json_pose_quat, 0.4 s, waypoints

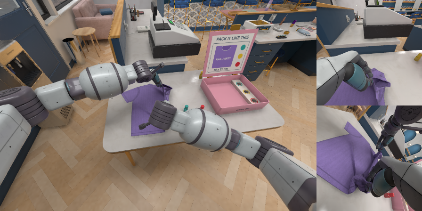R 566 -99 65, 3 -36 -93, 100 3 2, 1, tips 22 50 151, 30 71 153, 6 71 154. L 823 -72 93, 4 -49 -87, -97 -22 8, 0, tips 22 -50 151, 30 -68 153, 6 -70 153. Base. Head -5 50. Camera 200 -7 622, 64 -6 -77, -9 -100 0
{"right": {"position": [0.566, -0.099, 0.065], "rotation": [0.137, 0.687, 0.704, -0.119], "gripper": 0.001, "thumb": [0.022, 0.050, 0.151], "index": [0.030, 0.071, 0.153], "middle": [0.006, 0.071, 0.154]}, "left": {"position": [0.823, -0.072, 0.093], "rotation": [0.188, 0.761, -0.596, 0.175], "gripper": 0.000, "thumb": [0.022, -0.050, 0.151], "index": [0.030, -0.068, 0.153], "middle": [0.006, -0.070, 0.153]}, "base": [0.000, 0.000, 0.000], "head": [-0.087, 0.874]}

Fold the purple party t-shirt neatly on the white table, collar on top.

{"right": {"position": [0.563, -0.089, 0.061], "rotation": [0.153, 0.683, 0.702, -0.135], "gripper": 0.000, "thumb": [0.022, 0.052, 0.150], "index": [0.030, 0.069, 0.152], "middle": [0.006, 0.070, 0.153]}, "left": {"position": [0.821, -0.054, 0.085], "rotation": [0.215, 0.770, -0.570, 0.190], "thumb": [0.023, -0.053, 0.150], "index": [0.030, -0.066, 0.152], "middle": [0.006, -0.071, 0.153]}, "head": [-0.086, 0.874]}
